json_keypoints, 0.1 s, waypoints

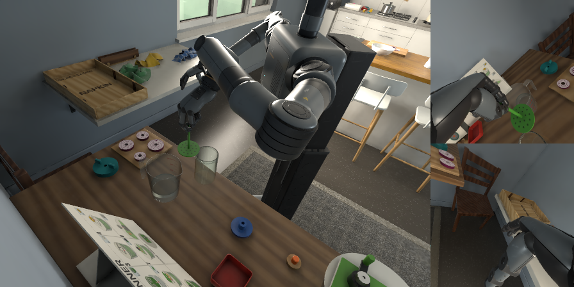R 403 -460 78, 0 0 -100, 100 0 0, 96, tips 17 -13 122, 29 106 123, 6 107 125, -18 107 121. L 425 178 284, 1 0 -100, -77 -64 -1, 0, tips 17 -42 123, 24 -51 124, 6 -56 124, -14 -43 57. Base. Camera 436 794 747, -12 -75 -65, -99 8 10
{"right": {"points": [403.5, -459.7, 198.1, 345.3, -459.8, 78.2, 461.3, -459.2, 77.9], "thumb": [16.8, -12.7, 121.9], "index": [29.1, 106.0, 123.5], "middle": [5.6, 107.0, 124.6], "ring": [-18.0, 106.8, 121.1]}, "left": {"points": [423.7, 178.0, 404.0, 417.5, 171.7, 283.9, 432.9, 184.6, 284.1], "thumb": [17.0, -41.8, 122.8], "index": [23.8, -50.9, 123.5], "middle": [5.6, -55.8, 124.2], "ring": [-13.6, -42.9, 56.7]}, "base": [0.0, 0.0, 0.000]}

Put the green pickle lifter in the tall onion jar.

{"right": {"points": [403.3, -460.3, 198.9, 345.2, -460.3, 78.9, 461.2, -459.8, 78.8]}, "left": {"points": [370.1, 160.4, 395.5, 362.7, 154.1, 275.5, 377.9, 167.1, 275.5], "thumb": [16.4, -49.0, 120.3], "index": [24.0, -49.0, 122.8], "middle": [5.6, -49.0, 121.1], "ring": [-13.4, -42.5, 56.7]}, "base": [0.2, 0.0, 0.000]}
